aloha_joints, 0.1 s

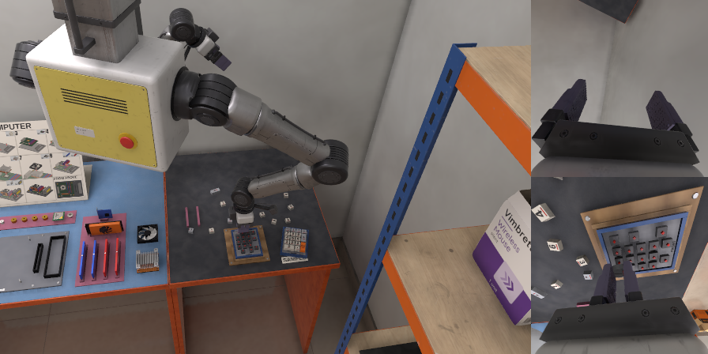R joints 26 59 -104 114 18 -54 -27, 154 -295 60, 0 0 -100, -91 -41 0, 15. L joints 45 -4 -45 115 30 -102 17, 456 -118 517, 42 -53 -74, 78 62 -1, 94. Torso joints 590. Base. Camera -838 -524 1298, 71 12 -70, 23 -97 7
[0.788, -0.078, -0.785, 2.006, 0.527, -1.780, 0.302, 1.00, 0.460, 1.029, -1.813, 1.993, 0.310, -0.940, -0.477, 0.16, 0.590, 0.000, 0.000, 0.000]

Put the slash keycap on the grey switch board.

[0.788, -0.078, -0.784, 2.006, 0.527, -1.780, 0.302, 1.00, 0.470, 1.013, -1.834, 1.961, 0.307, -0.919, -0.464, 0.11, 0.589, 0.000, 0.000, 0.000]
